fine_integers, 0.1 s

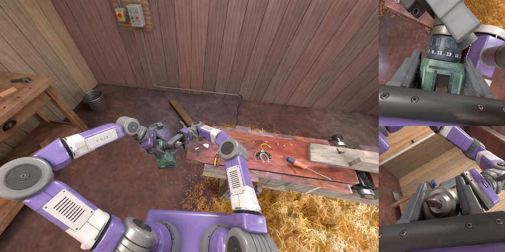R 407 112 1039, -77 58 27, 37 6 93, 46. L 420 163 1024, 11 -45 -88, -98 -17 -4, 65. Camera 47 4 1676, 62 3 -79, 5 -100 0
40693,11193,103935,4796,-14217,-16332,4583,42019,16265,102351,21387,-18129,5666,6534

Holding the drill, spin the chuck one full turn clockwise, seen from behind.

40257,11286,103060,8682,-16419,-16413,3570,41967,16280,102886,21332,-17819,5296,5531
